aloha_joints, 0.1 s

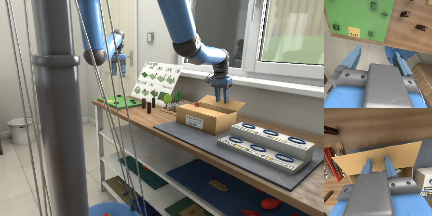R joints -13 29 59 -3 -74 11, 642 -96 123, 24 1 -97, 4 -100 0, 38. L joints 41 2 113 0 -115 -41, 346 450 210, 0 0 -100, 0 -100 0, 94. Torso joints 768. Base. Camera -309 -744 372, 62 74 -26, 77 -64 3
[0.723, 0.038, 1.977, 0.001, -2.010, -0.723, 1.00, -0.228, 0.502, 1.022, -0.047, -1.287, 0.191, 0.40, 0.768, 0.000, 0.000, 0.000]

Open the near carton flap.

[0.725, 0.037, 1.978, 0.001, -2.010, -0.723, 1.00, -0.245, 0.468, 1.150, -0.033, -1.443, 0.202, 0.40, 0.768, 0.000, 0.000, 0.000]
